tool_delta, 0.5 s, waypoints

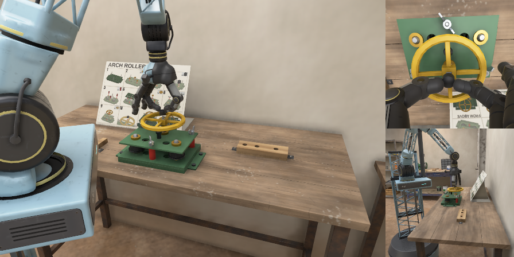R -113 345 948, 1 100 1, -91 1 41, 15, tips 0 -22 159, 30 95 176, 0 16 161, -30 95 176. Base. Camera 510, 0 40 92, 100 1 0

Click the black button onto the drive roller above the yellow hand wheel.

R500501517501500500486t500519488i500501500m500473481r500500500
